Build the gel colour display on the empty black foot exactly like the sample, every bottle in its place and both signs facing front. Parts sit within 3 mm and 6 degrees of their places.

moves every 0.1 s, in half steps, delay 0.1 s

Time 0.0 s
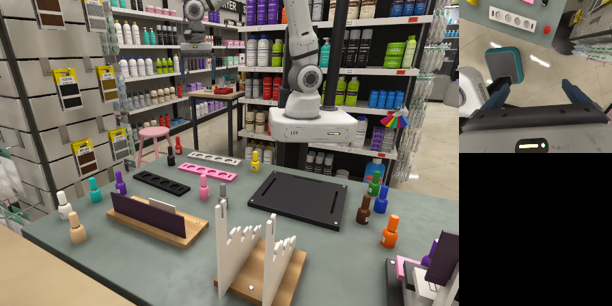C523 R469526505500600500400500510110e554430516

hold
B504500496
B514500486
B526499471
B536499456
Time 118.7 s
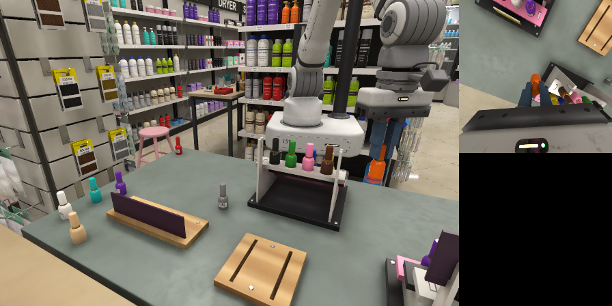C523 R571548366500600500400500507014e570438445

R445466587500564500500
R433466579500566500500
R423468570502566501500
R417472562502564501500
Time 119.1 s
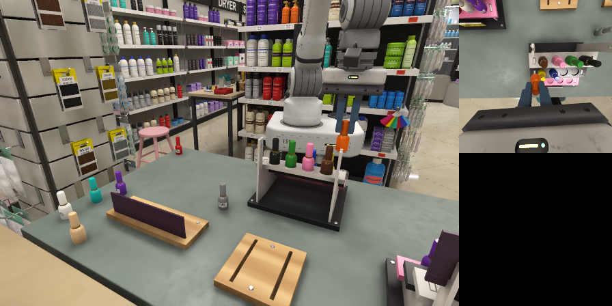C523 R558541383500600500414500552014e567431461

R415498552500564500500
R421532545500564500500
R444568532502554501500
R468586518502540501500
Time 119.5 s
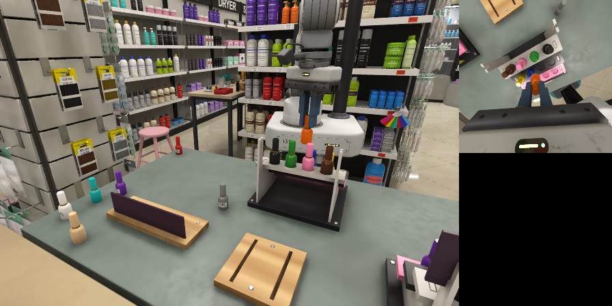C523 R543546393501600500445501583014e563431464

R485578508499524502500
R495558503499510502500
R499536502
R501520498
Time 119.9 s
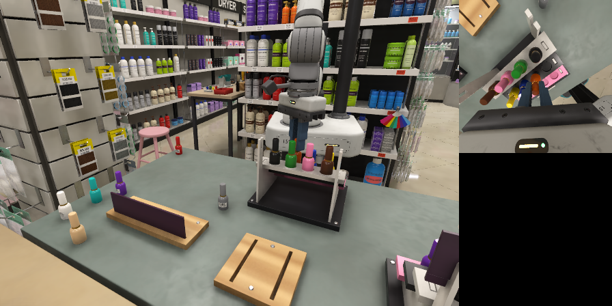C523 R541559394500600500454500589014e560434456

R500510500
hold
hold
R500498500
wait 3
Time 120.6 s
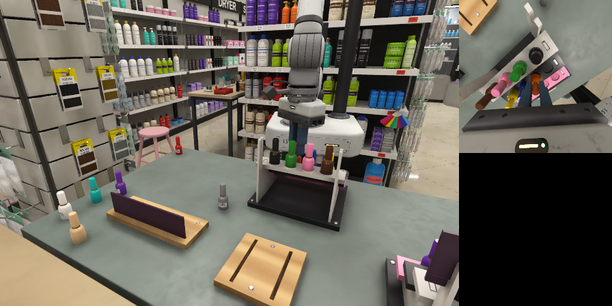C523 R541560394500600500454500589014e559434455

R500500500
R500502500
R500504500
R499506502
R499508502
R500508500
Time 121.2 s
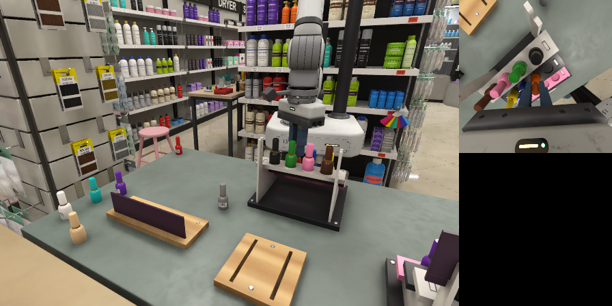C523 R541562394500600500454500589014e559434455

R500508500
R500508500
hold
R500502500
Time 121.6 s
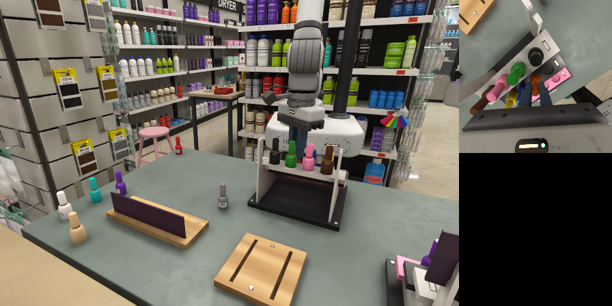C523 R541563394500600500454500589014e559435453

hold
hold
R500502500500500500510
hold
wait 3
